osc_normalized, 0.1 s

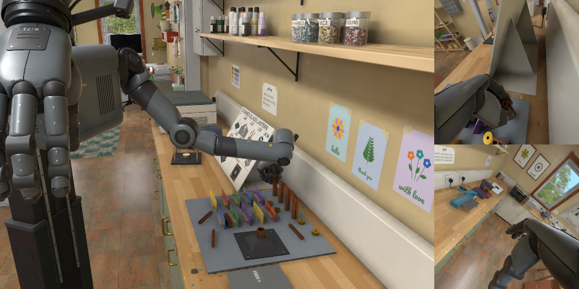R 478 -500 530, -1 0 -100, 50 -87 -1, 96, tips 17 -13 122, 29 106 123, 6 107 125, -18 107 121. L 540 506 79, 28 24 -93, 92 -33 19, 9, tips 16 -34 122, 24 -57 124, 6 -62 124, -13 -41 61. Base. Camera 740 -763 660, -31 89 -32, 94 33 0

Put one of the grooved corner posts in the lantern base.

[0.000, 0.000, 0.000, 0.000, 0.000, 0.000, -1.00, 0.000, 0.000, 0.000, 0.000, 0.000, 0.000, 0.000, 0.000, 0.000, 0.000, 0.000, 0.000, 0.001, 0.004, 0.020, 0.000, 0.000, 0.000, 1.00, 0.000, 0.000, 0.000, 0.000, 0.000, 0.000, 0.000, 0.000, 0.000, 0.000, 0.000, 0.000, 0.000, 0.000, 0.000]
